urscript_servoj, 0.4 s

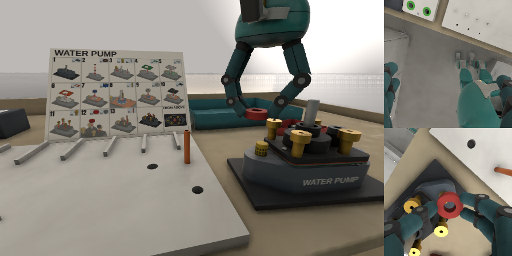R joints 74 79 -45 126 100 -99 39, 361 -256 139, 0 0 -100, 90 45 0, 28, tips 0 -22 145, 12 23 146, -12 23 146. L joints 138 85 -83 101 -51 114 -37, 344 276 398, 0 0 -100, 0 -100 0, 126, tips 0 75 145, 12 -74 147, -12 -74 147. Torso joints 473. Base. Head -29 18. Camera 190 -45 189, 83 -45 -31, -48 -88 0
servoj([1.2839, 1.3840, -0.7821, 2.2011, 1.7492, -1.7290, 0.6737]) # right
rq_move(199) # right
set_thumb([0.000, -0.022, 0.145]) # right
set_index([0.012, 0.023, 0.146]) # right
set_middle([-0.012, 0.023, 0.146]) # right
servoj([2.4053, 1.4762, -1.4424, 1.7559, -0.8888, 1.9945, -0.6446]) # left
rq_move(0) # left
set_thumb([0.000, 0.075, 0.145]) # left
set_index([0.012, -0.074, 0.147]) # left
set_middle([-0.012, -0.074, 0.147]) # left
set_torso([0.473])
set_base([0.000, 0.000, 0.0000])
set_head([-0.4989, 0.3192])

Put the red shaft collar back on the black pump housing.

servoj([1.2457, 1.6302, -0.7214, 2.2118, 1.8780, -1.7012, 1.1289]) # right
rq_move(229) # right
set_thumb([0.000, -0.008, 0.141]) # right
set_index([0.012, 0.011, 0.143]) # right
set_middle([-0.012, 0.012, 0.143]) # right
set_head([-0.4960, 0.3173])
